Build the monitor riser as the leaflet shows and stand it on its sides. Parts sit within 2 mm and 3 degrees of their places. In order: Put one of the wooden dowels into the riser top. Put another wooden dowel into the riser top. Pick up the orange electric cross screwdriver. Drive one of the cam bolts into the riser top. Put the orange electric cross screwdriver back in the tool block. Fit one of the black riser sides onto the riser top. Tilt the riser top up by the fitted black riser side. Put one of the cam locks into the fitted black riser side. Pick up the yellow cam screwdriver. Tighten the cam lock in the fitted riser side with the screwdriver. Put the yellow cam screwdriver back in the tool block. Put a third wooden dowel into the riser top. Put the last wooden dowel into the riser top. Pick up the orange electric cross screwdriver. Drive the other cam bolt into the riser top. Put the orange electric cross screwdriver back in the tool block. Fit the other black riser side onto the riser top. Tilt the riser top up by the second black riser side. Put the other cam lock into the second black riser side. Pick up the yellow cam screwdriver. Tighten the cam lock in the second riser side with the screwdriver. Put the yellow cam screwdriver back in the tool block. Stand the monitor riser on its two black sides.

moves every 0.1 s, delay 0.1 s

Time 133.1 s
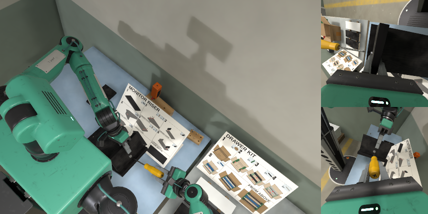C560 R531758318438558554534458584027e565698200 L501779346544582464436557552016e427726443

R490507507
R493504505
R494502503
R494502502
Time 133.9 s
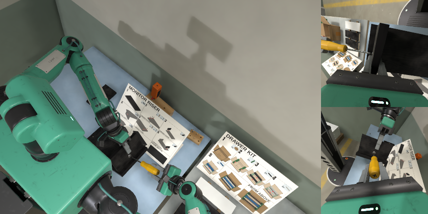C560 R527762321438557554534457584027e569698204 L501779346544582464436557552016e427726442

R494502503 L502493496
R492503503498502502500 L502492496
R492503503488512511500
R493503503477522521500
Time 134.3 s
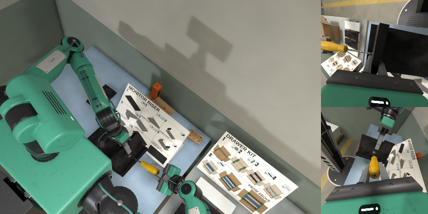C560 R527762321438558554535459584027e570698205 L501779346543583465435556552016e428726442

R494502503471528527500
R493503503469529528500
R493502504469529528500
R493503503469529528500
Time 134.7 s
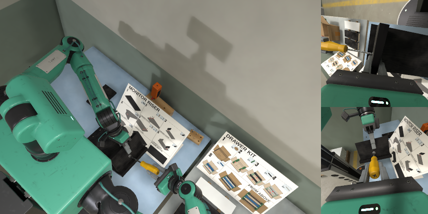C560 R527762321438558553570509571027e570698205 L501779346543583465435556552016e428726442

R493502503470529528500
R493503503470529527500
R493502503469529528500
R493503503470529528500
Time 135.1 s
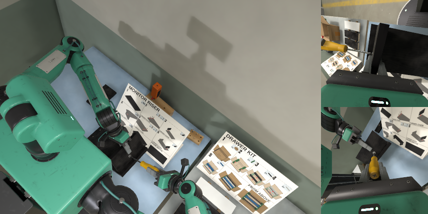C560 R527762321438559552574566514027e571697206 L501779346543583465435556552016e428726442

R493503503469530528500
R493503504469530528500
R493502503469529528500
R493502503469529527500
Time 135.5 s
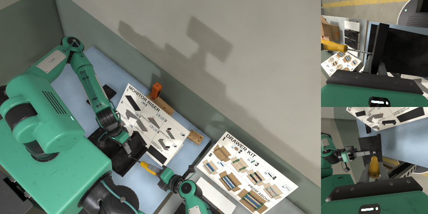C560 R526762321437558552543581461027e571697206 L501779346543583465435556552016e428726442

R493503503469529527500
R493503503471527526500
R493503503479521520500
R493503503486514513500
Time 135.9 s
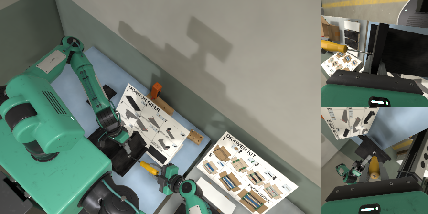C560 R526762321437558552484556419027e571697206 L501779346543583464435556552016e428726442

R493502503490510509500e504507505 L503491496e500501500
R493502503491509508500
R494502503491509508500
R493503503491509509500
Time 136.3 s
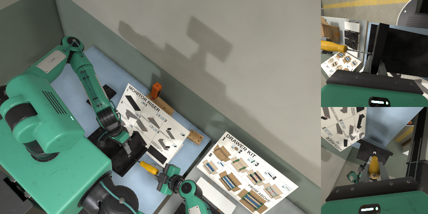C560 R526762321437558552468542415027e571697206 L501779345542583464435556552016e428726442

R493503503490509510500
R493503503490510510500
hold
hold
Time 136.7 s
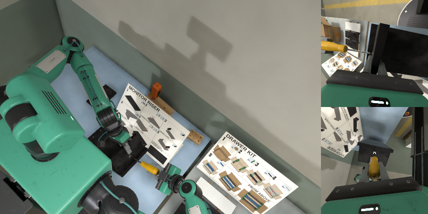C560 R526762321437557552454527415027e571698206 L502779345543583464436556552016e428726442

hold
hold
hold
hold
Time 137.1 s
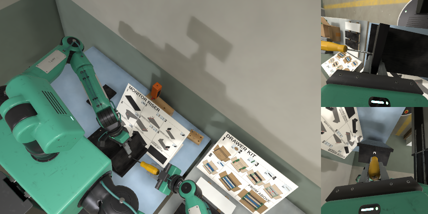C560 R526762321437557552454527415027e571698206 L502779345543583464436556552016e428726442

hold
hold
hold
hold
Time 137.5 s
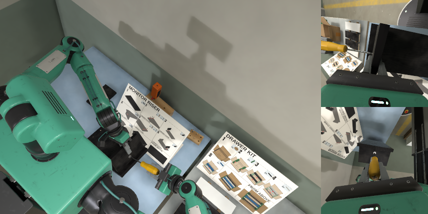C560 R526762321437557552454527415027e571698206 L502779345543583464436556552016e428726442

hold
hold
hold
hold
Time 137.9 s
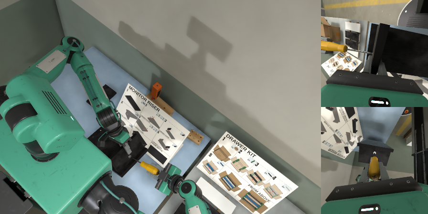C560 R526762321437557552454527415027e571698206 L502779345543583464436556552016e428726442

hold
hold
hold
hold
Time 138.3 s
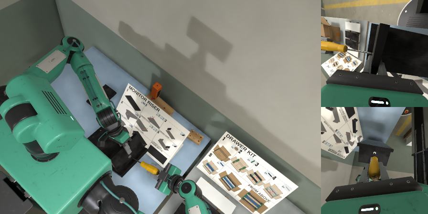C560 R526762321437557552454527415027e571698206 L502779345543583464436556552016e428726442

hold
hold
hold
hold
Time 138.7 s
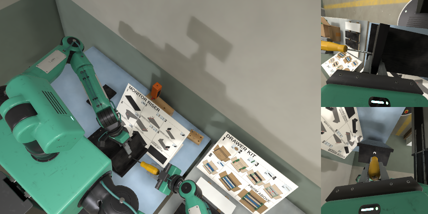C560 R526762321437557552454527415027e571698206 L502779345543583464436556552016e428726442

hold
hold
hold
hold
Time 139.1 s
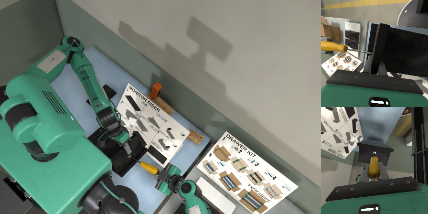C560 R526762321437557552454527415027e571698206 L502779345543583464436556552016e428726442

hold
hold
hold
hold
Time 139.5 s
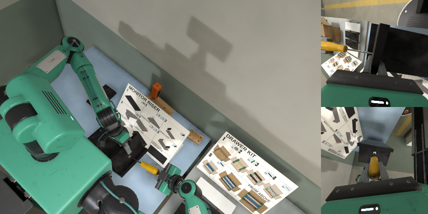C560 R526762321437557552454527415027e571698206 L502779345543583464436556552016e428726442

hold
hold
hold
hold
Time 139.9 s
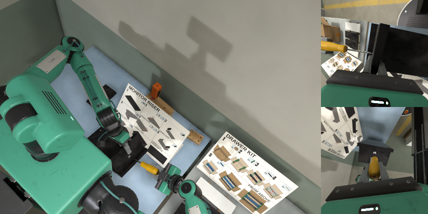C560 R526762321437557552454527415027e571698206 L502779345543583464436556552016e428726442

hold
hold
hold
hold
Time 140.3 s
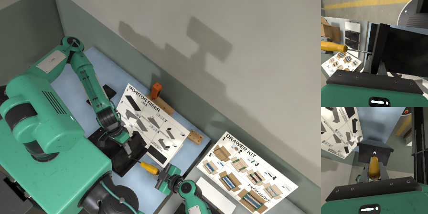C560 R526762321437557552454527415027e571698206 L502779345543583464436556552016e428726442

hold
hold
hold
hold
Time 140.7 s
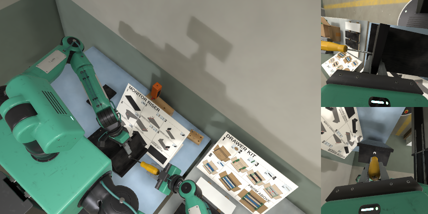C560 R526762321437557552454527415027e571698206 L502779345543583464436556552016e428726442

R496501501 L501493499
R497499500 L499495500
R499498499499501501500 L498496501
R501496496 L497498501
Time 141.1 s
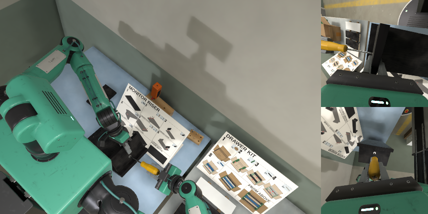C560 R526762321437557553453526416027e571697206 L502779345544582464436557552016e427726442

R505492493
R510487490 L497499501
R519477489500499498500
R524466492499499496500 L499500499
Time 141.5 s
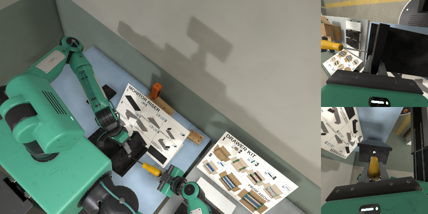C560 R529759319437557553453525416027e568696203 L502779346545582465436557552016e427726442

R519461510499498493500 L505512491502501504500
R510462530499496491500 L512525483505501508500
R507464541498495490500 L517532480506500510500
R506464544498495489500 L519533482506500510500
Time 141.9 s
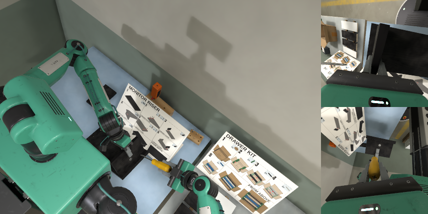C560 R537744322441564549458528414027e569696204 L504784342540586469434550555016e436728439

R504464544498495489500 L516534483506500510500
R501465543498495489500 L513534484506500509500
R502468545498495489500 L511535485506500509500
R504473548498494488500e527482568 L511536487506500509500
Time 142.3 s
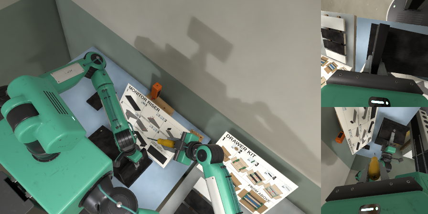C560 R540730341448574542470530410027e585698227 L513800336525595481427531561016e455732426

R505479551497493488500 L511538489506499510500
R506484552496493487500 L510537491505499509500
R506491553496493487500 L507534492505499508500
R505497554496493487500 L504530493504500507500
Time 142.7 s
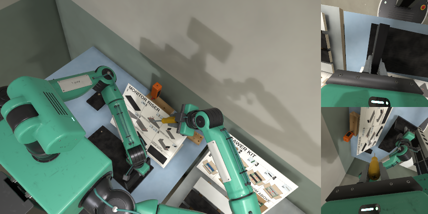C560 R542721363458584534485530406027e594690258 L518817331510599493423512563016e467738412

R505505554496492488500 L502521494502500505500
R506512552496492488500 L500511497500499502500
R506522550495492489500e492496559 L500506497499499501500
R506530546495493490500e489500556 L500506498500499502524
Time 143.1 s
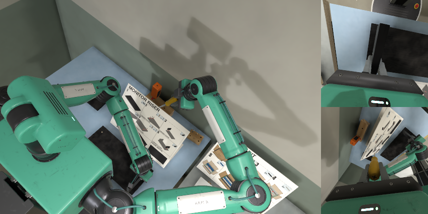C560 R545723386470592524501525403027e594685287 L520828330501600500423501564016e472742403

R505538540496494491500e489508547 L499503498
R505543534497494492500e489514540
R505546532497494493500e488516537
R504548530497495494500
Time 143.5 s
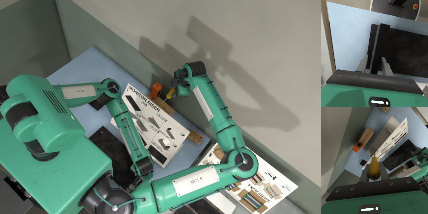C560 R548740405482597514515517403027e587688312 L520830329500600501423499563040e472743401

R504549529497495494500
R504549528497495494500 L499497500
R504550528496495494500 L499486500
R504549529496495494500e476523537 L498473500
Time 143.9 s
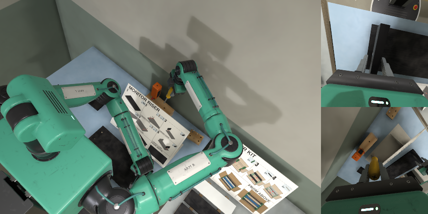C560 R550761418490599508523510403027e579697327 L520829329500600500422500563040e472742402

R504549529496495494500e472522538 L498466500
R504549527497495495500e471525535 L499465500
R503546520498496496500e474526527 L499466500
R502540511499498497500e480525519 L498469500
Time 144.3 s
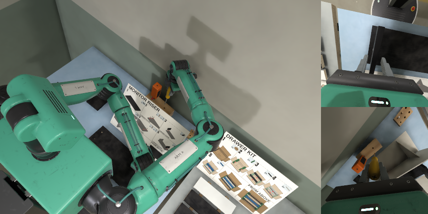C560 R551779430496600502530503405027e570704339 L520817329500600500422500563040e474736404

R501524504e488515511 L499480500
Re495508505 L499493499
R500500498500500500500
hold
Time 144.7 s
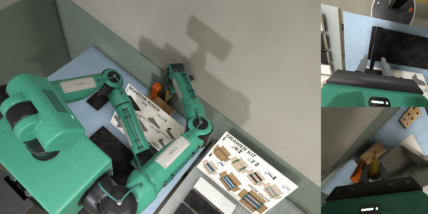C560 R552790433499600501532501405027e565710343 L520808329500600500422500563040e474732406

R499500499
R499505498
R499509498
R499509498
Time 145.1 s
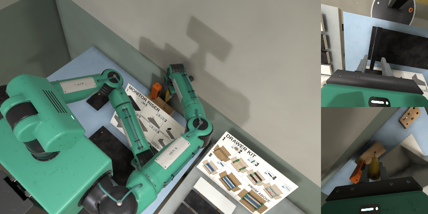C560 R552791433499600501532501405027e565711343 L520808329500600500422500563040e474732406

R499506499
R499505500
R498504500
R498502499
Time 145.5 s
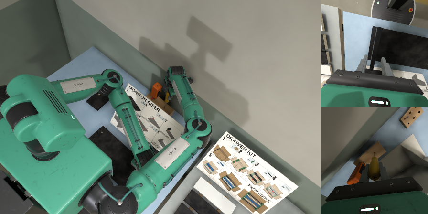C560 R552795432499600501532501405027e564713343 L520808329500600500422500563040e474732406

hold
hold
hold
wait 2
R498499498
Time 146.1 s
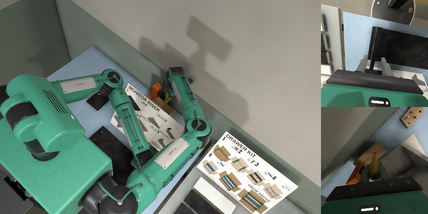C560 R552795432499600501532501405027e565713343 L520808329500600500422500563040e474732406

hold
hold
R499498499
hold
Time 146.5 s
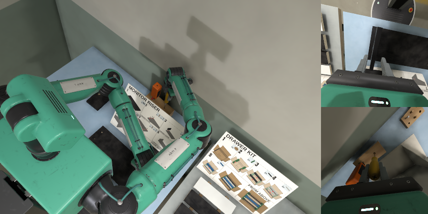C560 R552795432499600501532501405027e565713343 L520808329500600500422500563040e474732406

R498500499 L496499502500498500540
R498510499 L483502516500486500540
R498521499 L468505530500473500540
R498528500 L460507538500467500540
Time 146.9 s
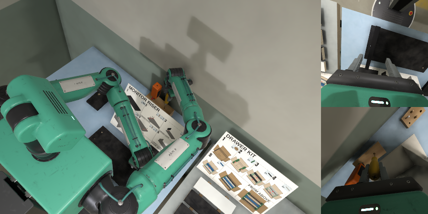C560 R552798432499600501532501405027e565714343 L516809333500600500414500552081e472733409

R498525501 L459507539500466500500
R498519500 L460507538500466500500
R499511498500500500523 L462507538500466500500
R499504498 L463507539500465501500
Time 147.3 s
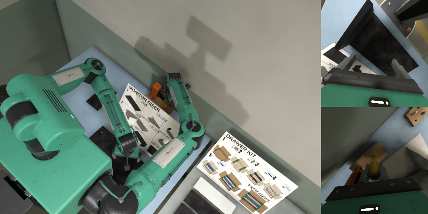C560 R552808432499600500532500405027e561721344 L498812350501600500400501504110e453738424

L464507541500465501500e444505528
L466507541501465501500e444502525
L467508543501465501500e441501522
L470508544500465500500
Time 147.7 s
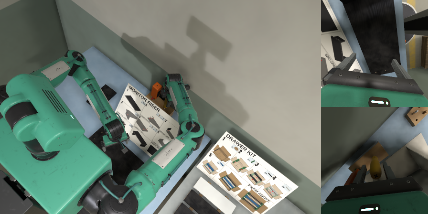C560 R552809432499600500532501405050e561722344 L481816369500600500415500448110e423741437

R500495499e498496503 L472507546500464500500
R499475499e504484501 L474507546500464500500
R501454497500499500500e511474497 L475507548500465501500
R507449491500495500500 L477507548500465501500
